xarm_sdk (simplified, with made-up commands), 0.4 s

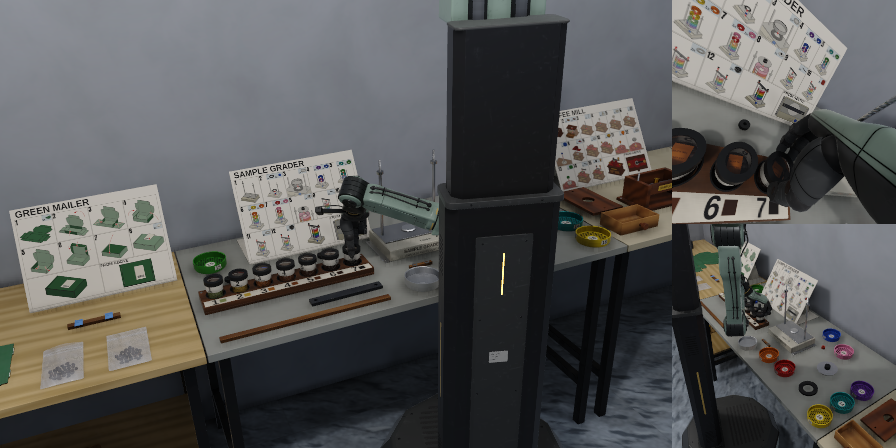R 276 321 77, 1 0 -100, 100 -10 1, 45, tips 19 23 148, 32 87 150, 7 87 149, -14 51 68. Base. Camera -1434 398 957, 91 -2 -42, -5 -100 -6
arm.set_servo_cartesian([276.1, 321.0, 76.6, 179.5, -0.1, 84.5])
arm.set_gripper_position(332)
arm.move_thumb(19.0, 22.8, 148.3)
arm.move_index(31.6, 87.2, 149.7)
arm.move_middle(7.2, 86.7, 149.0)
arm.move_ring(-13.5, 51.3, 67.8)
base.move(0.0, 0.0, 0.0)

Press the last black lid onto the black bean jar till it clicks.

arm.set_servo_cartesian([276.6, 320.7, 91.0, 179.6, 0.1, 84.5])
arm.set_gripper_position(225)
arm.move_thumb(21.7, 57.7, 138.9)
arm.move_index(29.5, 70.3, 145.8)
arm.move_middle(7.4, 70.5, 144.2)
arm.move_ring(-13.5, 50.5, 68.3)
